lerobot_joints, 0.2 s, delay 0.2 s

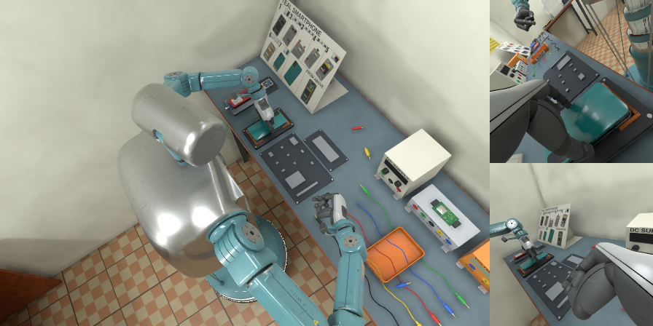R joints 41 83 -65 124 138 -26 -15, 332 -182 167, -34 74 -57, 91 42 0, 0, tips 21 45 81, 17 48 125, 6 43 74. L joints 34 53 -42 99 90 -69 -66, 403 239 34, 0 0 -100, 1 100 0, 48, tips 15 -4 125, 15 -88 124, 7 -44 63. Torso joints 330. Base. Camera 98 -472 1224, 10 46 -88, 84 -52 -17
{"right_j1.pos": 40.6, "right_j2.pos": 82.6, "right_j3.pos": -65.1, "right_j4.pos": 123.6, "right_j5.pos": 137.6, "right_j6.pos": -26.5, "right_j7.pos": -15.3, "right_grip.pos": 0, "right_thumb_x.pos": 21.0, "right_thumb_y.pos": 44.5, "right_thumb_z.pos": 80.6, "right_index_x.pos": 17.1, "right_index_y.pos": 48.3, "right_index_z.pos": 124.7, "right_middle_x.pos": 6.3, "right_middle_y.pos": 43.3, "right_middle_z.pos": 74.4, "left_j1.pos": 33.9, "left_j2.pos": 52.6, "left_j3.pos": -42.5, "left_j4.pos": 98.7, "left_j5.pos": 89.8, "left_j6.pos": -69.3, "left_j7.pos": -65.7, "left_grip.pos": 50, "left_thumb_x.pos": 15.2, "left_thumb_y.pos": -3.7, "left_thumb_z.pos": 124.5, "left_index_x.pos": 15.4, "left_index_y.pos": -88.4, "left_index_z.pos": 124.4, "left_middle_x.pos": 6.6, "left_middle_y.pos": -44.4, "left_middle_z.pos": 62.9, "t1.pos": 329.8, "forward.pos": 0.0, "left.pos": 0.0, "turn_left.pos": 0.0}

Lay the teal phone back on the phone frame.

{"right_j1.pos": 40.6, "right_j2.pos": 82.6, "right_j3.pos": -65.1, "right_j4.pos": 123.6, "right_j5.pos": 137.6, "right_j6.pos": -26.5, "right_j7.pos": -15.3, "right_grip.pos": 0, "right_thumb_x.pos": 21.3, "right_thumb_y.pos": 45.3, "right_thumb_z.pos": 80.8, "right_index_x.pos": 16.8, "right_index_y.pos": 48.1, "right_index_z.pos": 124.8, "right_middle_x.pos": 6.6, "right_middle_y.pos": 43.2, "right_middle_z.pos": 73.8, "left_j1.pos": 33.4, "left_j2.pos": 52.1, "left_j3.pos": -42.8, "left_j4.pos": 97.7, "left_j5.pos": 89.3, "left_j6.pos": -68.7, "left_j7.pos": -66.7, "left_grip.pos": 34, "left_thumb_x.pos": 15.2, "left_thumb_y.pos": -11.2, "left_thumb_z.pos": 124.5, "left_index_x.pos": 15.4, "left_index_y.pos": -81.9, "left_index_z.pos": 124.4, "left_middle_x.pos": 6.6, "left_middle_y.pos": -44.5, "left_middle_z.pos": 62.8, "t1.pos": 329.8, "forward.pos": 0.0, "left.pos": -0.1, "turn_left.pos": 0.0}
